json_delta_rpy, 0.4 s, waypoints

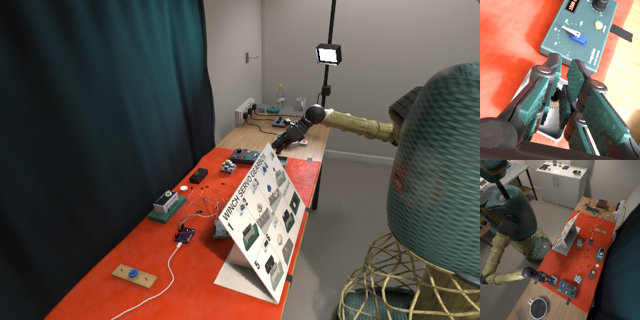R 472 -557 95, 70 -9 -71, -12 -99 1, 10. Base. Camera 594 616 701, 5 -87 -50, -100 -3 -5

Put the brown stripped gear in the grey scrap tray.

{"arm": {"position": {"x": 0.2, "y": 0.2, "z": -4.6}, "rotation": {"roll": 0.1, "pitch": 0.0, "yaw": 0.0}, "grip": 0.00}, "base": {"forward": 0.4, "left": 0.0, "turn_left": 0.0}}
